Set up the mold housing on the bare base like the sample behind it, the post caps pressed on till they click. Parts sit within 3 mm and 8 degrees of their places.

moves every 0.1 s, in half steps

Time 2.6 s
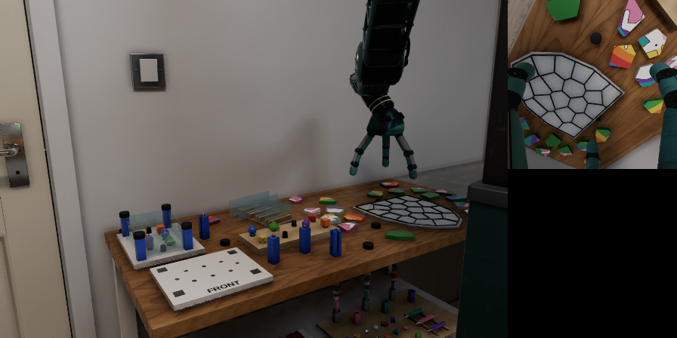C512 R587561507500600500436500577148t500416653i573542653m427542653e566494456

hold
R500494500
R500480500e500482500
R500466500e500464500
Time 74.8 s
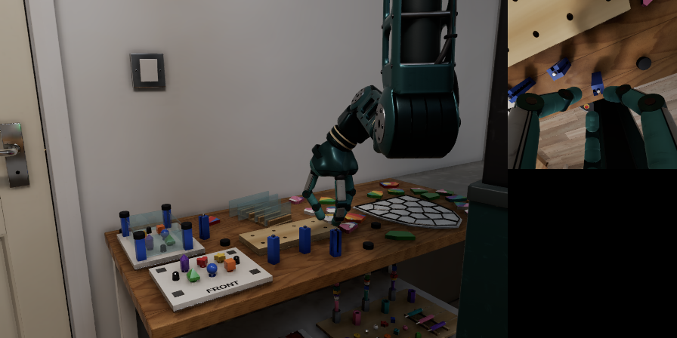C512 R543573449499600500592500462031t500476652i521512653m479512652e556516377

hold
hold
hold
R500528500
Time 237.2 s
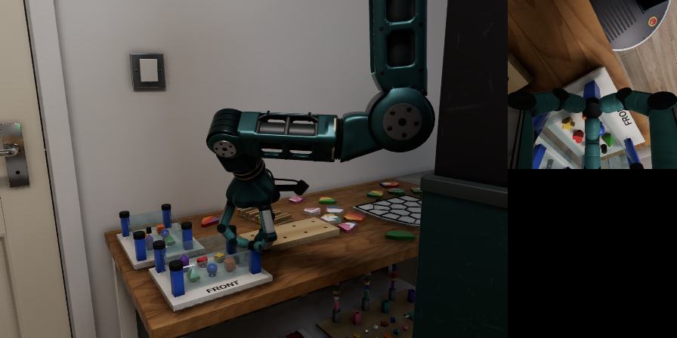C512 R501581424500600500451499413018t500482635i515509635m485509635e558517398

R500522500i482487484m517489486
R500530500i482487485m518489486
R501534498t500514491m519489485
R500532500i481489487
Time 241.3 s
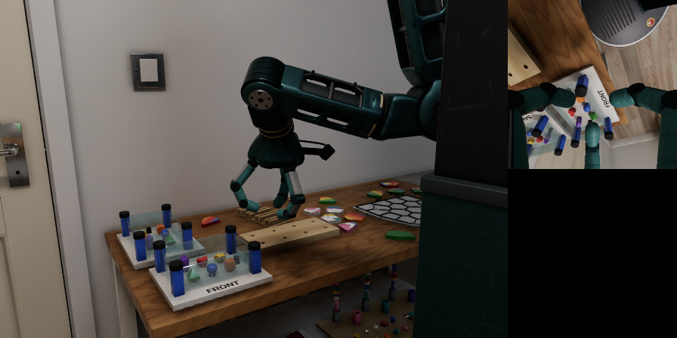C512 R510561419490599503459498409044t500470636i526515637m474515636e573514399

hold
hold
hold
hold
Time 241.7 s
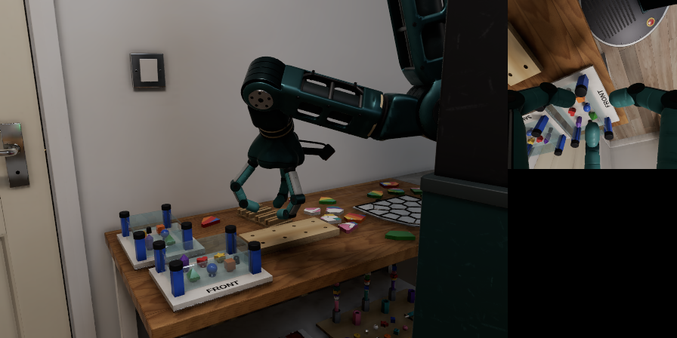C512 R510561419490599503459498409044t500470636i526515637m474515636e573514399

done
